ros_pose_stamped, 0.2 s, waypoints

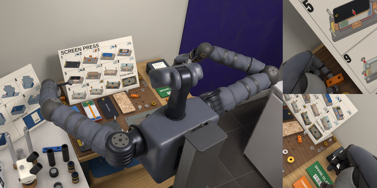R 399 -340 231, 1 -1 -100, 97 26 0, 15, tips 15 26 124, 15 67 125, 6 43 74, -10 40 66, -22 39 59. L 735 197 25, -4 -14 -99, -95 30 0, 5, tips 15 -32 124, 16 -60 125, 6 -44 74, -10 -40 66, -21 -39 59. Base. Camera -543 631 1311, 58 -45 -68, -56 -83 7
right_pose: {position: {x: 0.3993, y: -0.3403, z: 0.2313}, orientation: {x: 0.609, y: 0.793, z: -0.001, w: 0.005}}
right_gripper: {position: 0.0146}
right_thumb: {thumb_x: 0.0151, thumb_y: 0.0256, thumb_z: 0.1244}
right_index: {index_x: 0.0151, index_y: 0.0670, index_z: 0.1249}
right_middle: {middle_x: 0.0063, middle_y: 0.0434, middle_z: 0.0739}
right_ring: {ring_x: -0.0101, ring_y: 0.0403, ring_z: 0.0658}
right_little: {little_x: -0.0216, little_y: 0.0393, little_z: 0.0593}
left_pose: {position: {x: 0.7350, y: 0.1969, z: 0.0252}, orientation: {x: 0.588, y: -0.806, z: 0.044, w: 0.057}}
left_gripper: {position: 0.0045}
left_thumb: {thumb_x: 0.0151, thumb_y: -0.0323, thumb_z: 0.1238}
left_index: {index_x: 0.0157, index_y: -0.0597, index_z: 0.1254}
left_middle: {middle_x: 0.0063, middle_y: -0.0439, middle_z: 0.0739}
left_ring: {ring_x: -0.0101, ring_y: -0.0402, ring_z: 0.0660}
left_little: {little_x: -0.0215, little_y: -0.0391, little_z: 0.0593}
base: {forward: 0.0000, left: 0.0000, turn_left: 0.000}

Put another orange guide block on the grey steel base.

right_pose: {position: {x: 0.3992, y: -0.3403, z: 0.2314}, orientation: {x: 0.609, y: 0.793, z: -0.001, w: 0.005}}
right_gripper: {position: 0.0148}
right_thumb: {thumb_x: 0.0149, thumb_y: 0.0257, thumb_z: 0.1242}
right_index: {index_x: 0.0148, index_y: 0.0674, index_z: 0.1249}
right_middle: {middle_x: 0.0061, middle_y: 0.0433, middle_z: 0.0737}
right_ring: {ring_x: -0.0101, ring_y: 0.0403, ring_z: 0.0659}
right_little: {little_x: -0.0213, little_y: 0.0393, little_z: 0.0594}
left_pose: {position: {x: 0.7351, y: 0.1969, z: 0.0271}, orientation: {x: 0.588, y: -0.806, z: 0.043, w: 0.057}}
left_gripper: {position: 0.0000}
left_thumb: {thumb_x: 0.0160, thumb_y: -0.0460, thumb_z: 0.1199}
left_index: {index_x: 0.0176, index_y: -0.0463, index_z: 0.1207}
left_middle: {middle_x: 0.0063, middle_y: -0.0439, middle_z: 0.0713}
left_ring: {ring_x: -0.0101, ring_y: -0.0402, ring_z: 0.0634}
left_little: {little_x: -0.0209, little_y: -0.0391, little_z: 0.0567}
